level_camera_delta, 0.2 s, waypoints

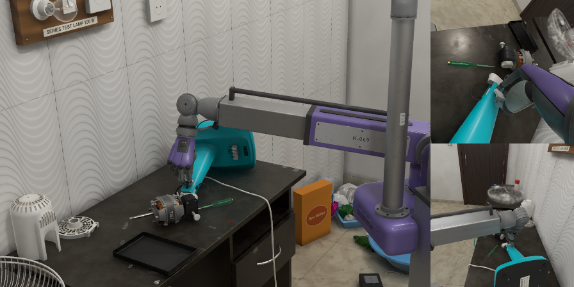R -121 831 1819, -1 96 28, -25 27 -93, 9, tips 15 35 122, 24 60 122, 5 58 123, -8 28 65, -17 31 57. Camera 898, -2 37 93, 100 5 0

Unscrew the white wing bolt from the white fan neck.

R500496498500508501501t500500499i500501500m501501500r500500499l500500501
